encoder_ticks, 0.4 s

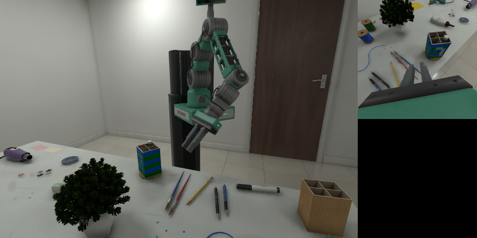R joints 4 16 31 104 46 16 -128, 453 -262 123, 4 -70 -72, -97 -21 15, 20. Torso joints 525. Camera 1009 -512 392, -90 35 -25, 37 93 -4
2090,2234,2395,3226,2572,2235,590,20,525

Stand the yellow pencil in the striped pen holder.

2204,2284,2344,3133,2297,2349,443,20,525
